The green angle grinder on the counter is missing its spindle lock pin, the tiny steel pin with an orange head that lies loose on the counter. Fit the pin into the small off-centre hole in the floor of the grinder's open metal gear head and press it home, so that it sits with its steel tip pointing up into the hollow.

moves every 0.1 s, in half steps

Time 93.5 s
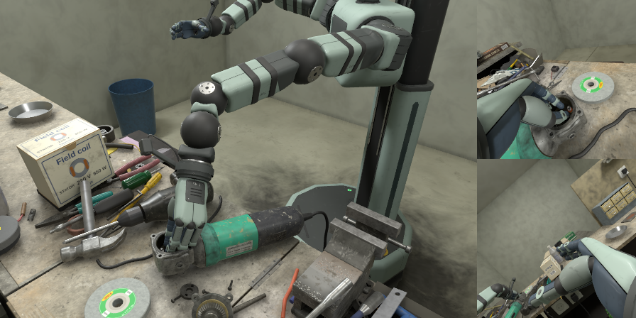C532 R462564538521493402402493480081t513490603i518589604m503590605r489590602e527549630 L471614360460590484469503595000t512470605i513451606m506463562r492466555e533559437

L505482504499500498500
L502474503492504491500
L498470504486512483500
L496472508484514480500
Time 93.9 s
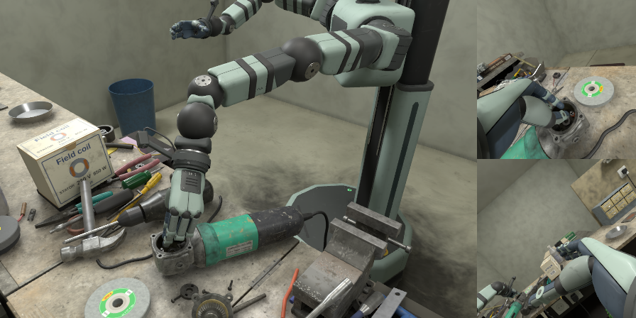C532 R462564538521493402402493480081t513490603i518589604m503590605r489590602e527549630 L470609360467592480475512596000t512470605i513451606m506463562r492466555e532559439

L496474505484514480500
L498480504484514480500
L498484504484514480500
L498488504484514480500
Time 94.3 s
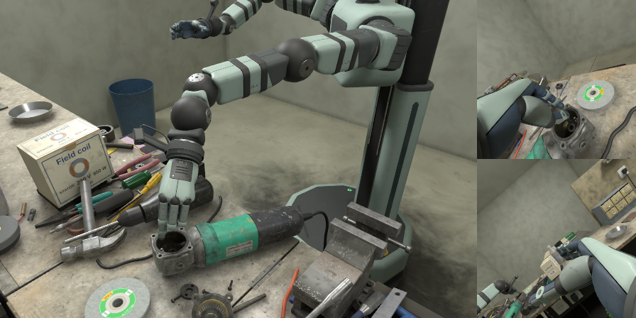C532 R462564538521493402402493480081t513490603i518589604m503590605r489590602e527549630 L469605360479594472488526596000t512470605i513451606m506463562r492466555e530560442

L498492504485514481500
L501496504490510490500
hold
L507498503500500500500
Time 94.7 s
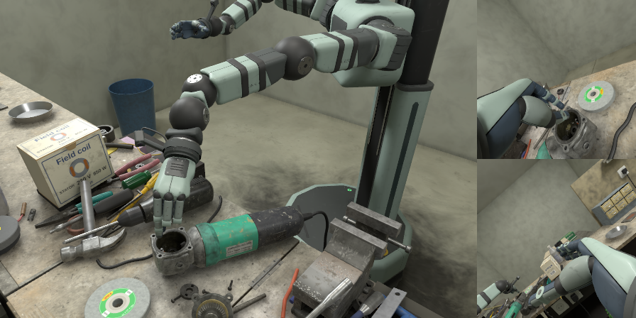C532 R462564538521493402402493480081t513490603i518589604m503590605r489590602e527549630 L469605360484593467496532595000t512470605i513451606m506463562r492466555e529559443

hold
hold
hold
Lt512495499i499489502m499500505r500501501
Lt532483492i500464499m498491527r500500515
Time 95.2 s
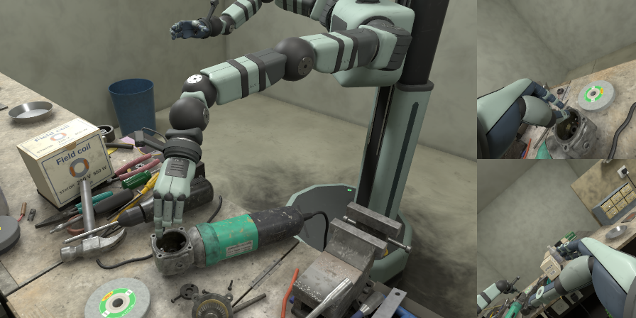C532 R462564538521493402402493480081t513490603i518589604m503590605r489590602e527549630 L469605360484593468496532595000t514469605i513449606m505463563r492466555e529560443

Lt541469480i502444488m496456543r498481539
Lt531458468i508443478m497418526r495438541
Lt506456463i508462479m500416498r494415514
Lt494469473i507482486r496429490
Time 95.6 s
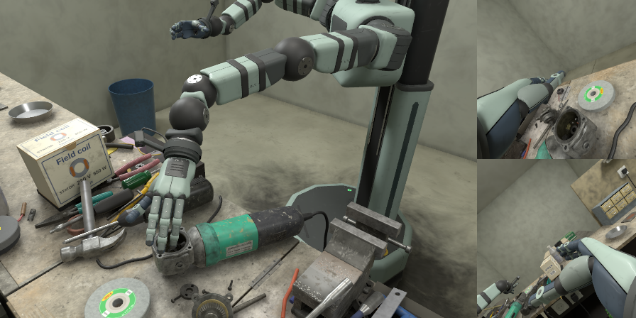C532 R462564538521493402402493480081t513490603i518589604m503590605r489590602e527549630 L469605360484593468496532595026t555423571i520385588m502383596r486401598e529560443

Lt493486487m502487492r499471488
Lt496498499i499506505m500505504r500494496
Lt498512508i493531520m499538517r500517510
Lt491524511i492559522m500573500r503559508
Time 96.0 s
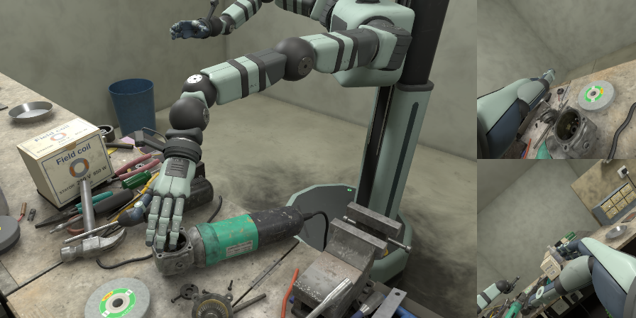C532 R462564538521493402402493480081t513490603i518589604m503590605r489590602e527549630 L469605360484593468496532595010t547420569i517398598m503396602r486393594e529560443

Lt481535507i495567513m502578470r505579480
Lt472538497i499547503m502552461r505563459
Lt478528494i501523498m502518471r503528459
Lt488515496
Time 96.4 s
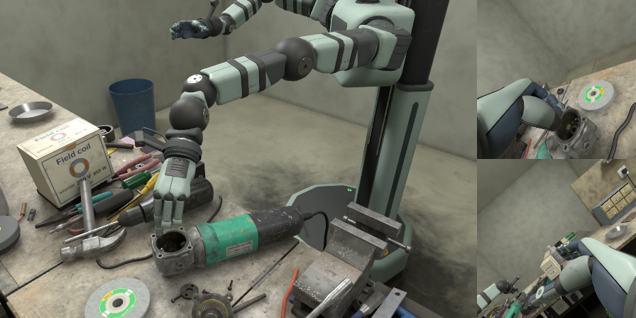C532 R462564538521493402402493480081t513490603i518589604m503590605r489590602e527549630 L469605360484593468496532595000t521459570i514454606m505463568r491466559e529560443

Lt495506498m500501495
L504498502t498503498i500503499m500500495r500500498
L504504502i500503499m500500496
L503512501t499501499i500503499
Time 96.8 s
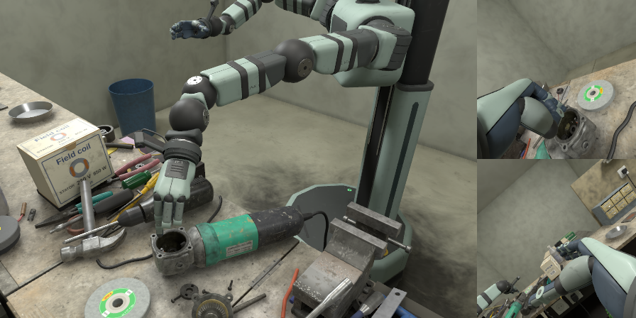C532 R462564538521493402402493480081t513490603i518589604m503590605r489590602e527549630 L469606360484593468496532595000t518463567i514460605m505463563r491466556e529561443

L503516501
L504520502
L504516502
L504512502
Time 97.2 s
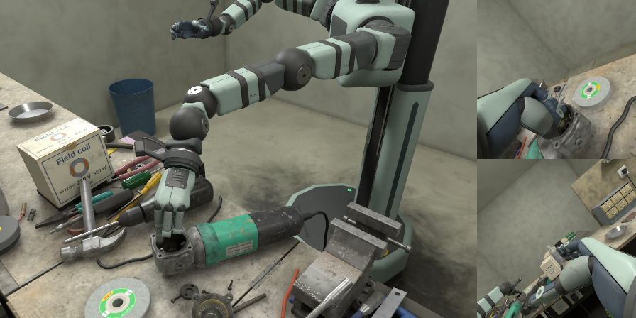C532 R462564538521493402402493480081t513490603i518589604m503590605r489590602e527549630 L468610359484593468496532595000t518463567i515461604m505463562r491466556e529565444

L505508504
L505504504
hold
hold
hold
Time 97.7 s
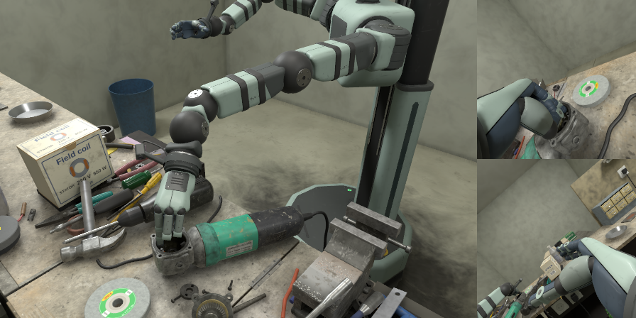C532 R462564538521493402402493480081t513490603i518589604m503590605r489590602e527549630 L468611359484593468496532595000t518463567i515461604m505463562r491466556e529567444

L507502503
L507504503
L507504503
L505502504
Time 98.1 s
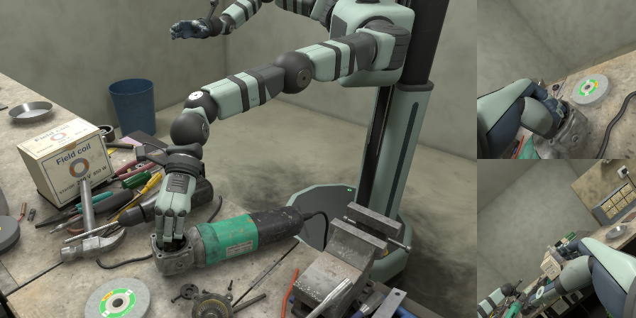C532 R462564538521493402402493480081t513490603i518589604m503590605r489590602e527549630 L468612359484593468496532595000t518463567i515461604m505463562r491466556e529567444

L505502504
hold
hold
hold
L505502504
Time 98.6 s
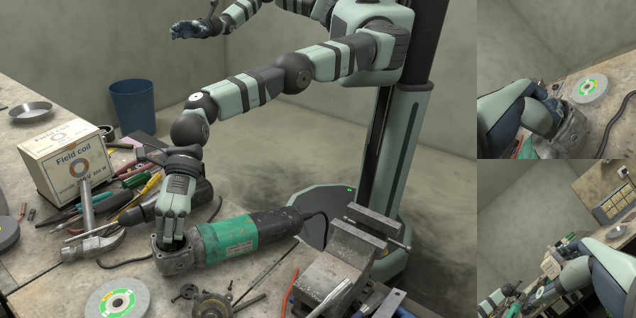C532 R462564538521493402402493480081t513490603i518589604m503590605r489590602e527549630 L468613359484593467496532595000t518463567i515461604m505463562r491466556e529568444

L504508502
L504512502
L502514503
L504516502i500498501
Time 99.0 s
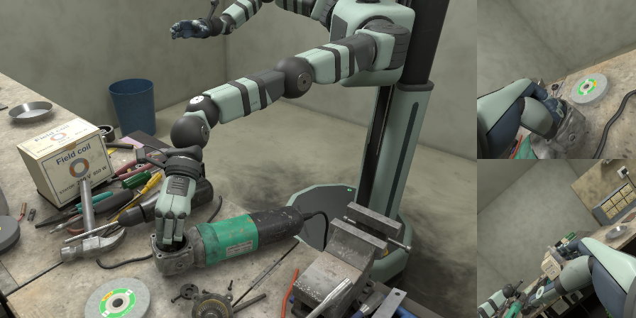C532 R462564538521493402402493480081t513490603i518589604m503590605r489590602e527549630 L468613359484593467495533594000t518463567i515461604m505463562r491466556e529570444

L504516502
L504514502
L504514502
hold
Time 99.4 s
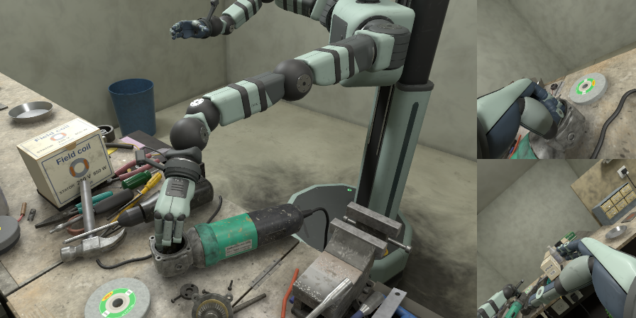C532 R462564538521493402402493480081t513490603i518589604m503590605r489590602e527549630 L468614359484593467495533594000t518463568i515460605m505463562r491466556e529572444

L506516501i499499500
hold
L507516503
L505514504i499498501
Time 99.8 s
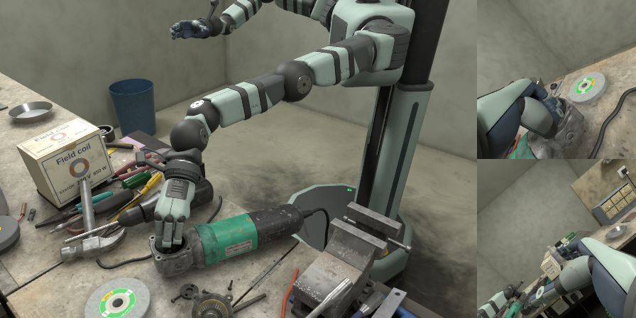C532 R462564538521493402402493480081t513490603i518589604m503590605r489590602e527549630 L468615359484593467495533594000t518462567i514460604m505463562r491466556e529572444

Li499497501
hold
L506512501i500499500
Lt499501501i499499500
